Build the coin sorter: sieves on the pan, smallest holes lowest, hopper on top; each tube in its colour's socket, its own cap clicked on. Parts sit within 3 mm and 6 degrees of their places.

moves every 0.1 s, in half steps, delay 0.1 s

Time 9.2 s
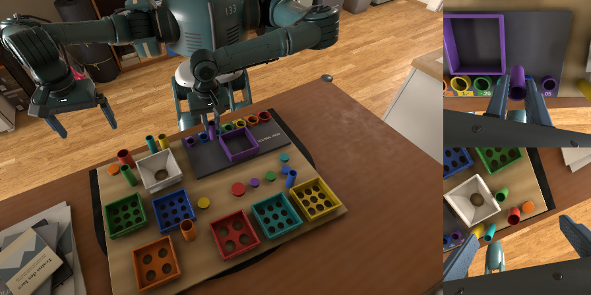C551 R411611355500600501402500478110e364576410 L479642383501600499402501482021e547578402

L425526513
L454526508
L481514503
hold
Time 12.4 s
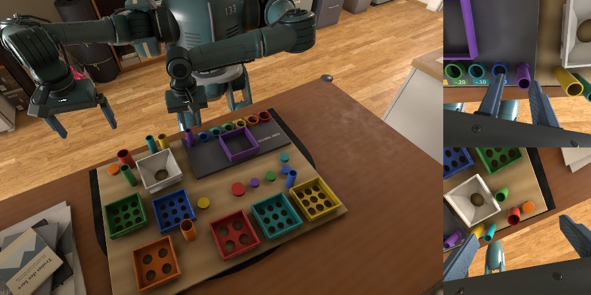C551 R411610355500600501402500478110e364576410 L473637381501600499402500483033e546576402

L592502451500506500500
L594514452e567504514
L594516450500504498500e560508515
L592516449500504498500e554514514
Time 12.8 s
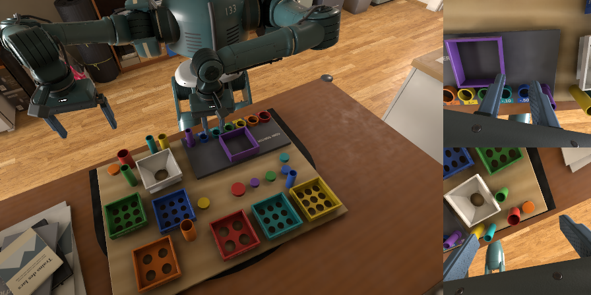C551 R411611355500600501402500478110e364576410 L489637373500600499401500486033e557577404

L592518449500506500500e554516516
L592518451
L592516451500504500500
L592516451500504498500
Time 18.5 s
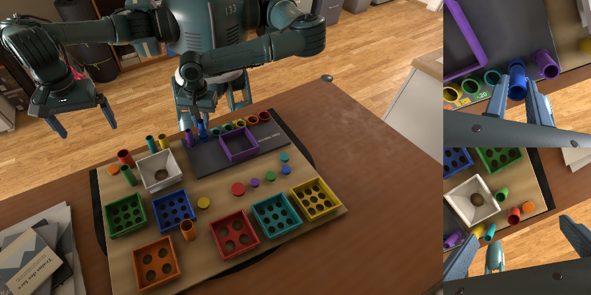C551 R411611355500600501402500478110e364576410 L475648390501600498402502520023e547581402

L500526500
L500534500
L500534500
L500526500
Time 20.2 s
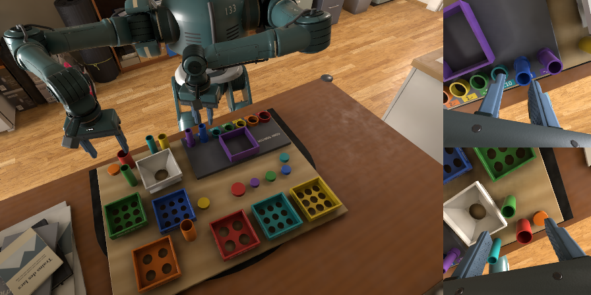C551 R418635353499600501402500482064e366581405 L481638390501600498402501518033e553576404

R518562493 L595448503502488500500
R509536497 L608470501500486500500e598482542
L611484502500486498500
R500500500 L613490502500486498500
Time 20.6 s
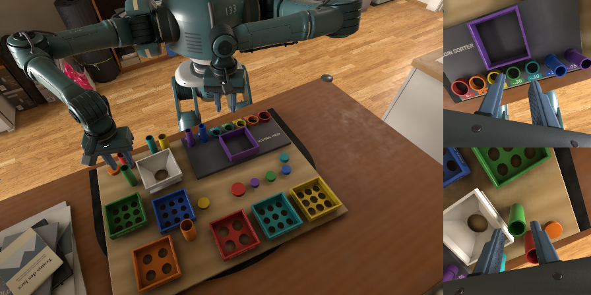C551 R421644352500600501401500483036e367583403 L501630391501600499400501509033e573573412

L615490502500486500500
L611492502500486500500
L611492502500486498500
L613492502500486498500e570506574
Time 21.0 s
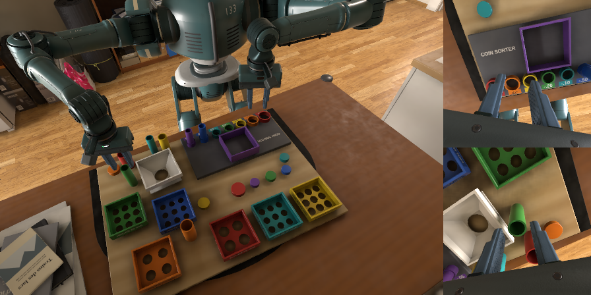C551 R421644352500600500401500483036e367583403 L525628392501600499400500499033e591575425

L615490502500484498500
L613490504500484500500
L611492504500486500500
L613492502500486500500
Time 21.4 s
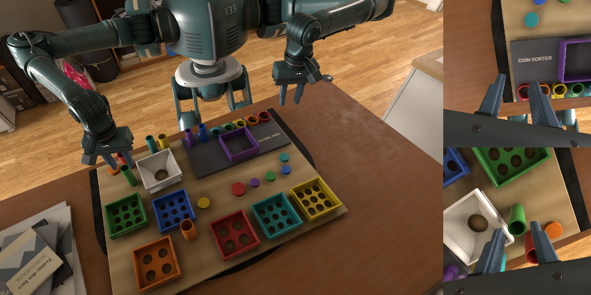C551 R421644352500600500401500483036e367583403 L548626393500600499401500488033e604578442

L613492502500486498500e536516571
L613490502500484498500e527508566
L611490502500486498500
L613492502500486500500
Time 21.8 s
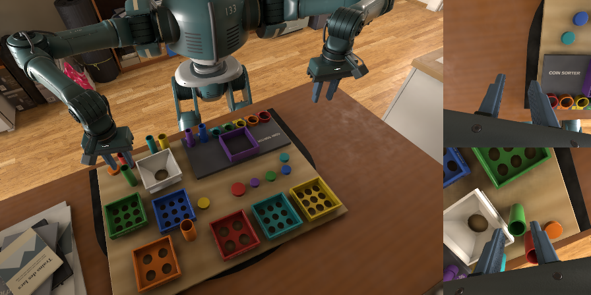C551 R421644352500600500401500483036e367583403 L572625393501600499402500478033e611581456

R500500500 L609496501500486500500
L593500500500488498500
L567506500500490498500
L535506500
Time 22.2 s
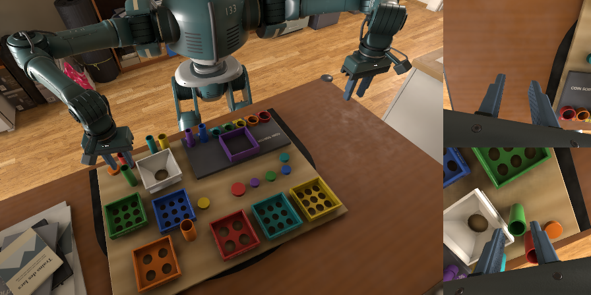C551 R421644352500600500401500483036e367583403 L591625394501600499405500470033e613584464

hold
L500500500
hold
L500500500
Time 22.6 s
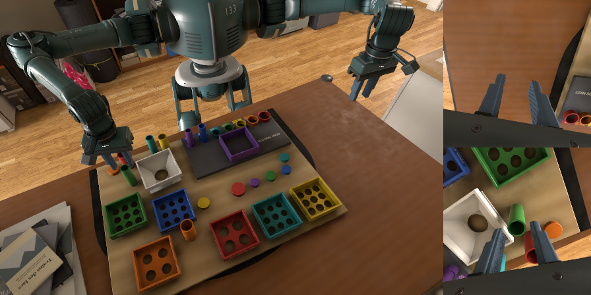C551 R421644352500600500401500483036e367583403 L593625394501600499405501469033e613585464

hold
R500504500
R502512498
R502522498
R500532500
R500532500
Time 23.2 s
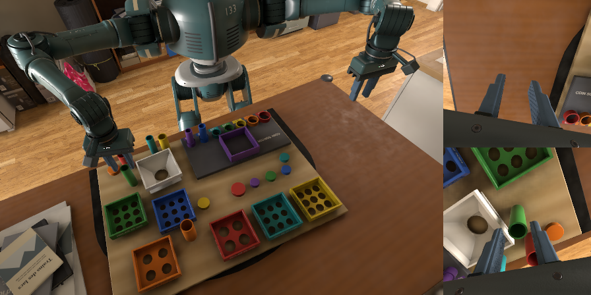C551 R421647351500600500401500483036e367584403 L593625394501600499405501469033e613585464

R500526500
R500514500
hold
hold
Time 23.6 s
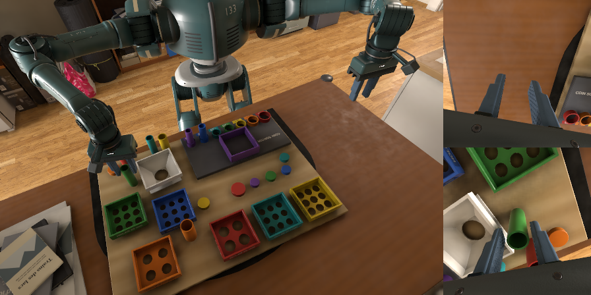C551 R421651351500600500401500483036e367585402 L593625394501600499405501469033e613585464

hold
R500500500502500500464
hold
hold
hold
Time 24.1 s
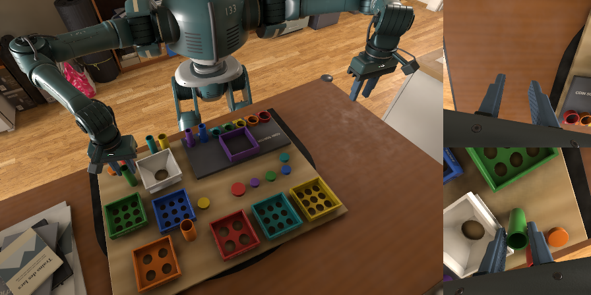C551 R421651352500600501401500483026e368585402 L593625394501600499405501469033e613585464

hold
hold
R500486500
R500460500
R506430503
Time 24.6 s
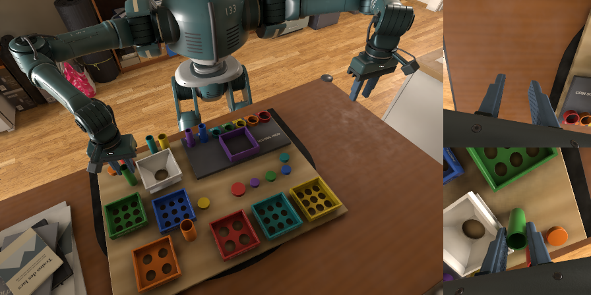C551 R421648352500600501401500483025e367584403 L593625394501600499405501469033e613585464

R513408508e503466505
R531404520
R553418534
R573442548500500500500
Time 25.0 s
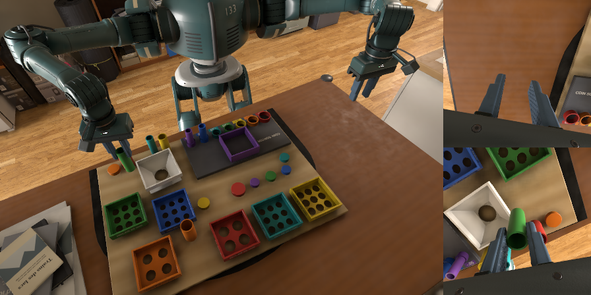C551 R427630355500600501402500483025e369578402 L593625394501600499405501469033e613585464

R584470556
R589490559e533474475
R595498562500500498500e542472471
R594502564e550472468
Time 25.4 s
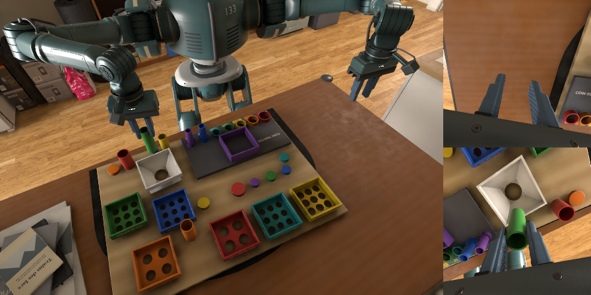C551 R445626367499600500401499483025e376572397 L593625394501600499405501469033e613585464

R593504561e557474465
R593504561e565474465
R595504562e573472464
R593504561e581474468
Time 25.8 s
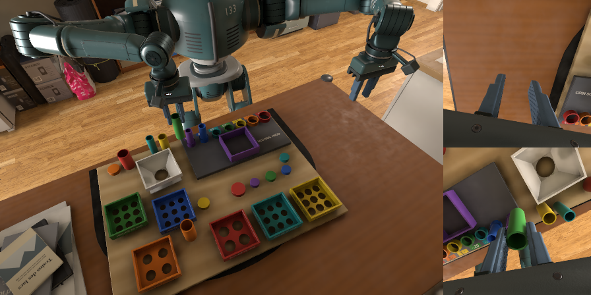C551 R464626380499600500401499483025e390566390 L593625394501600499405501469033e613585464

R593502561e584472472
R591506561
R591508561
R585524558
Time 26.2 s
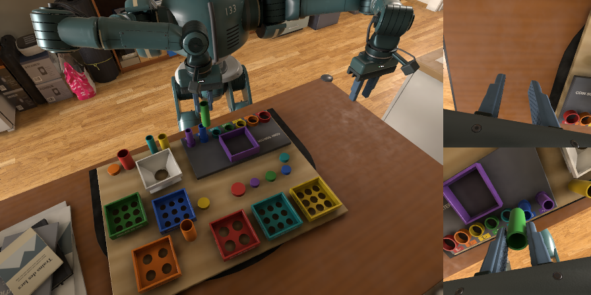C551 R483628393499600500401499483025e410562384 L593625394501600499405501469033e613585464

R578544553
R558558539e577514487
R533562522e550516491
R513548508
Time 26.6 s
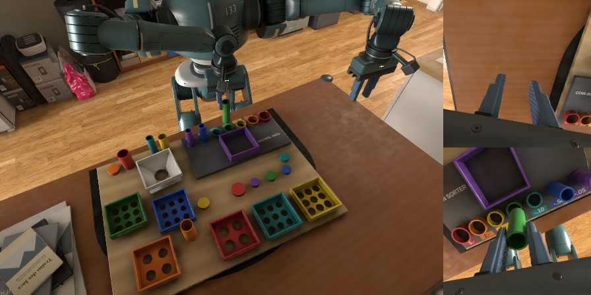C551 R495637401499600500401499483025e424563382 L593625394501600499405501469033e613585464

R502524502
R500506500
hold
hold
R498506498
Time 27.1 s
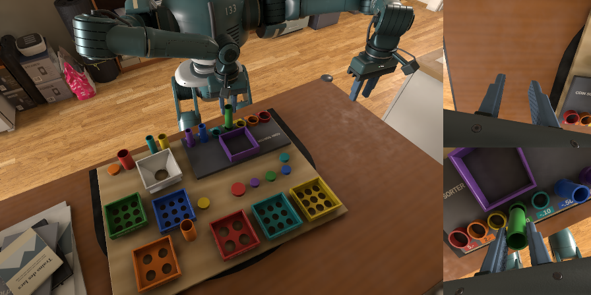C551 R496641401500600500401500483025e427565381 L593625394501600499405501469033e613585464

R499512496
R498518498
R500522500
R500526502
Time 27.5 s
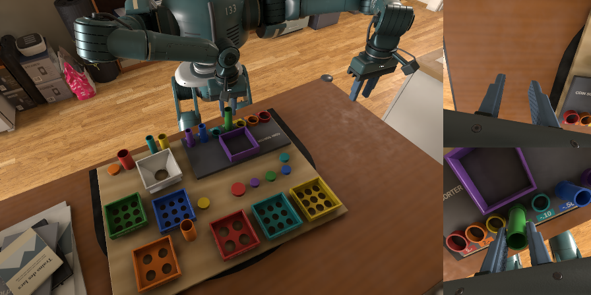C551 R495645401499600500401500483025e427567380 L593625394501600499405501469033e613585464

R500530500
R500532500
R500524500
hold
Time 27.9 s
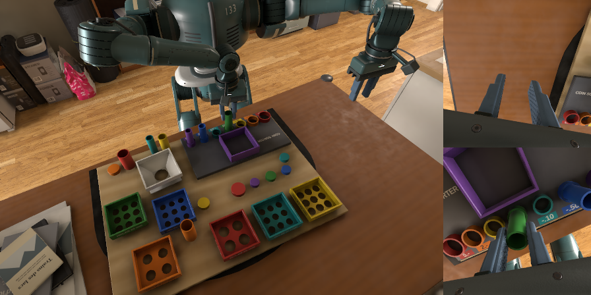C551 R496648401499600500401499483025e428568380 L593625394501600499405501469033e613585464

hold
R500508500
R500504500
hold
hold
R500502500500498500513
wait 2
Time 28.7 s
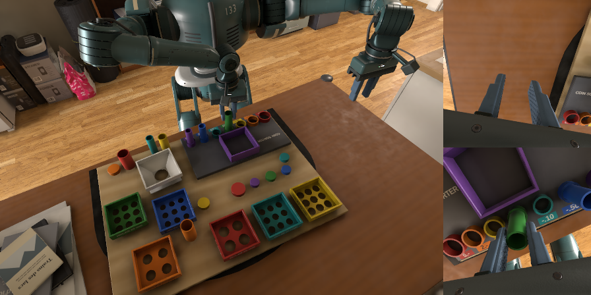C551 R496648401499600500401499483026e428568380 L593625394501600499405501469033e613585464

hold
R500486500
R500460500
R489438494500498500500
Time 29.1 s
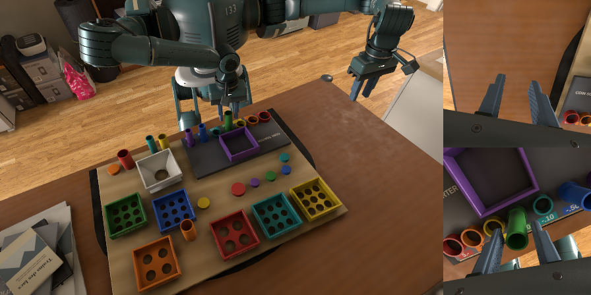C551 R495646401499600500402499482038e427567380 L593625394501600499405501469033e613585464

R470430488500490500500
R443448480500480500500e427482513
R418484469500472500500e405502511
R403512464500466500500e392524511
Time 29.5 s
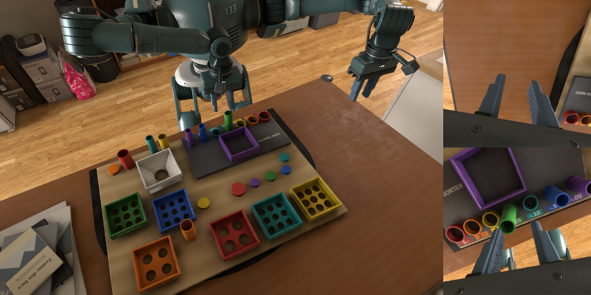C551 R487634398500600500404500473038e413564383 L593625394501600499405501469033e613585464

R397520461502464500500e385532518
R397520461502462502500
R395520461500462502500
R397520463500462502500
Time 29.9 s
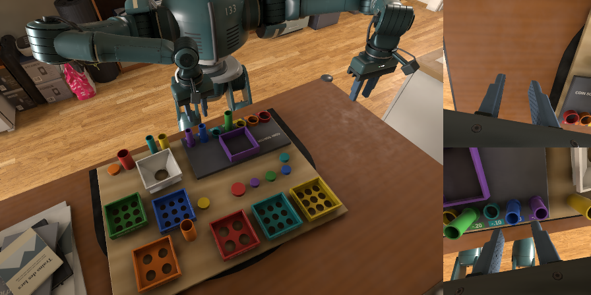C551 R466638390500600501414500449038e390571388 L593625394501600499405501469033e613585464

R397520463500464502500
R411520466500468500500e419532553
R428524473500474500500
R456520482498484502500
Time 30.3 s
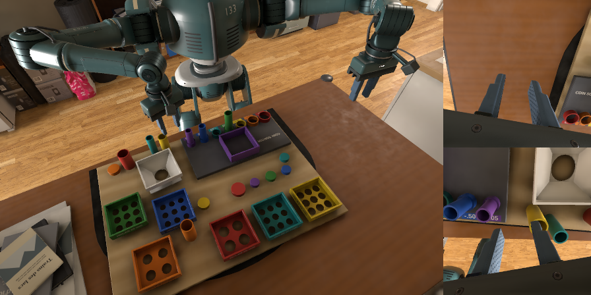C551 R447643383500600501429501430038e372579398 L593625394501600499405501469033e613585464

R483512493
hold
R500500500500500500500
hold
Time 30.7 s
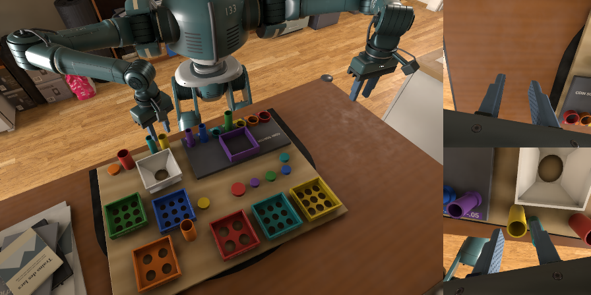C551 R443645381500600500432500427038e371580400 L593625394501600499405501469033e613585464

hold
R502508500
R502516500
R500528500
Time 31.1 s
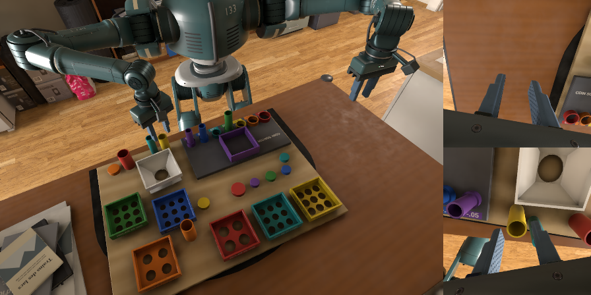C551 R443646381500600500432500427038e371581399 L593625394501600499405501469033e613585464

R500532500
R500528500
R500520500
hold
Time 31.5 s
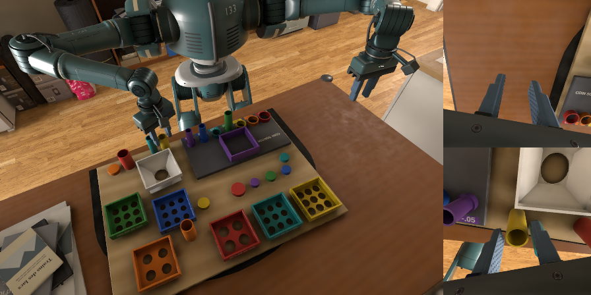C551 R443651381500600501432500427038e372583398 L593625394501600499405501469033e613585464

hold
hold
R500500500502500500462
hold
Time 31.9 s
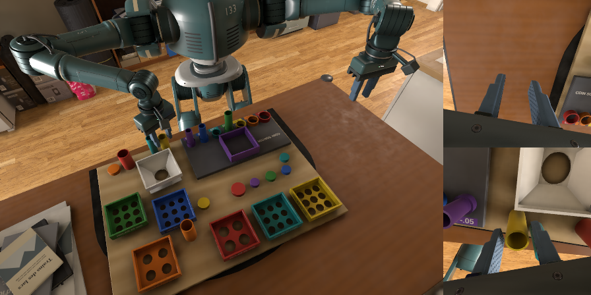C551 R443652381500600501432500427035e372583398 L593625394501600499405501469033e613585464

R500500500500500500500
hold
hold
hold
R500486500
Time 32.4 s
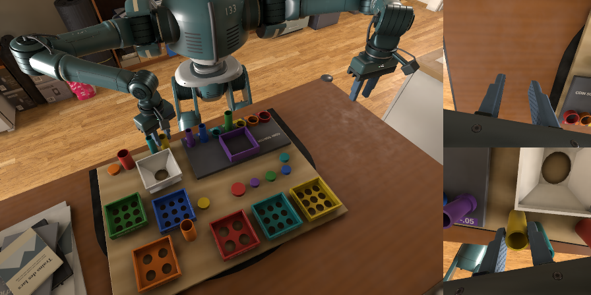C551 R443652381500600501432500427028e372583398 L593625394501600499405501469033e613585464

R502458500
R509428504500498500500e505464505
R521408508
R542404516500496500500
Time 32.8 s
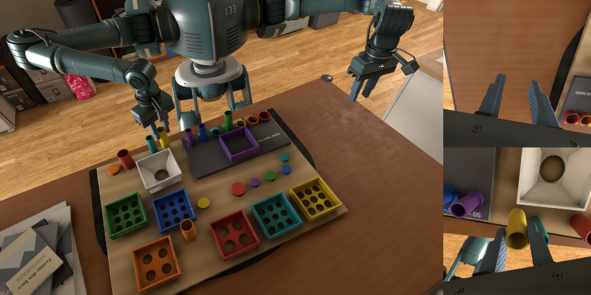C551 R444642382500600501433500426028e372580399 L593625394501600499405501469033e613585464

R563414523500492500500
R582434531500490500500
R593452535500488500500e586448461
R601464538500488500500e598448463
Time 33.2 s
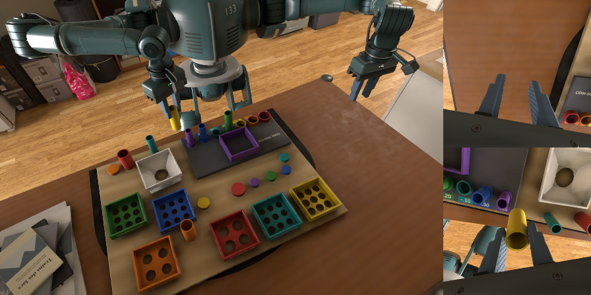C551 R460625388499600500438500422028e386567392 L593625394501600499405501469033e613585464

R605470539500488498500e606458466
R606474541500488498500e607464472
R603476539500488498500e607468481
R603478539500488500500e608472489
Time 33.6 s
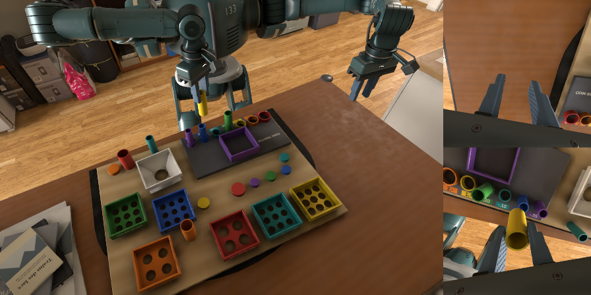C551 R479619395499600500444500417028e403560387 L593625394501600499405501469033e613585464

R605484539500488498500e611478495
R599508538500488498500e604492496
R586542532500490498500e594510495
R563576523500492500500e577528489
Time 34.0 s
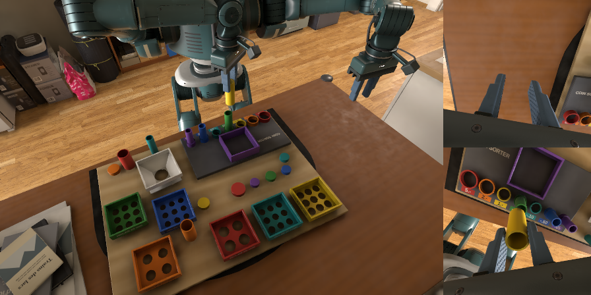C551 R502620404499600500452500412028e430556385 L593625394501600499405501469033e613585464

R534598512e550540484
R511600504500498498500e529542483
R502584500e517536487
R498556500
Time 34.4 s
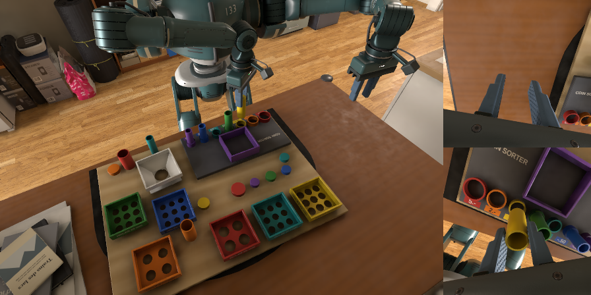C551 R507639405499600500454500411028e438564383 L593625394501600499405501469033e613585464

R500526500
hold
hold
R498498500
R498500500
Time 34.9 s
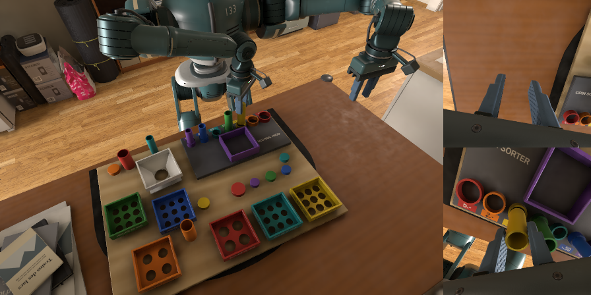C551 R506643405500600500453500411028e439566382 L593625394501600499405501469033e613585464

R498506502
R498512502
R498518500
R500524500
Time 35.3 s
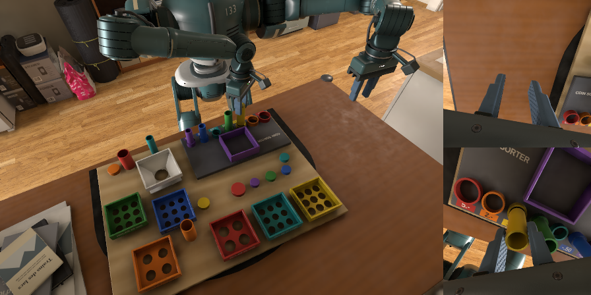C551 R506645405500600500453500411028e439567382 L593625394501600499405501469033e613585464

R500530500
R500534500
R498528500
R498520500
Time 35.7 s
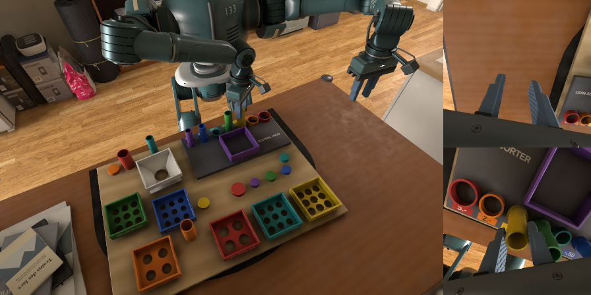C551 R506649405500600500454500411028e440569381 L593625394501600499405501469033e613585464

hold
R498512500
R498506500
R498502500
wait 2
R498502502500500500510
hold
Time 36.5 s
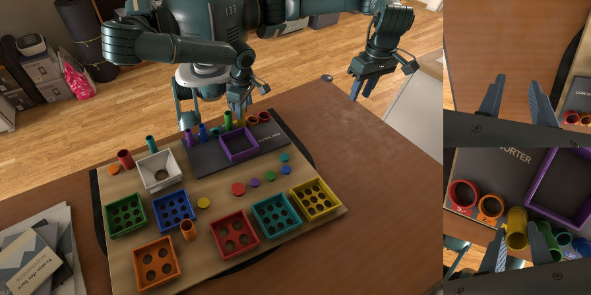C551 R506649405500600500454500411028e440569381 L593625394501600499405501469033e613585464

hold
hold
R500486498
R500460498
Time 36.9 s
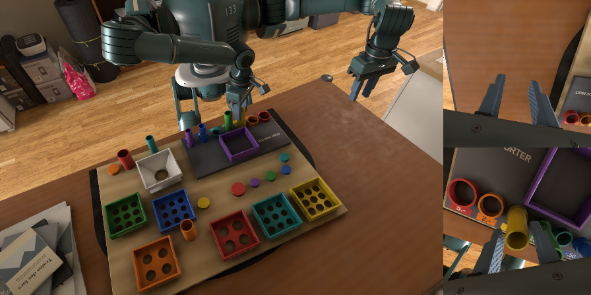C551 R506649406500600500454500411038e440569381 L593625394501600499405501469033e613585464

R487436494500502500500
R462426487500506502500e448458509
R435442478500510502500e422466506
R412470472500514500500e400484504
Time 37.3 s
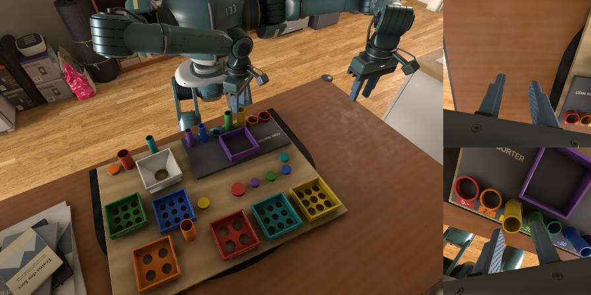C551 R501636404499600500451500413038e430562383 L593625394501600499405501469033e613585464

R398496468502516500500e387502504
R397508465502516500500e386508510
R397510465500516500500
R396510467500516502500
